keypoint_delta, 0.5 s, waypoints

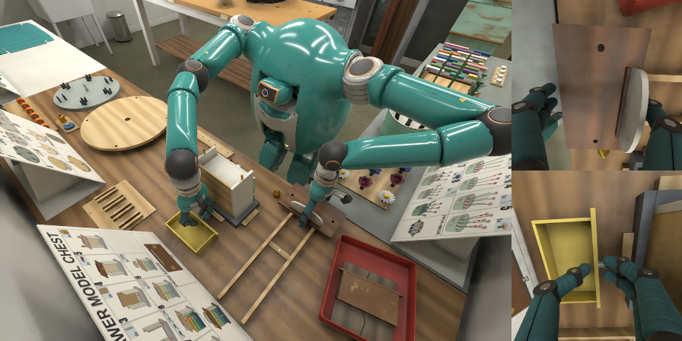R -160 631 355, 0 100 -1, 63 0 77, 17, tips 0 -17 146, 12 16 146, -12 17 147. L 192 637 394, 0 100 0, -65 0 -76, 117, tips 0 68 146, 12 -67 147, -12 -67 147. Base. Camera 668, 1 76 65, 100 -1 0

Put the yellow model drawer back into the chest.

R500500500497500497503500504t500500500i500500500m500501500 L500500500511500513489500487t500493500i500510500m500511500
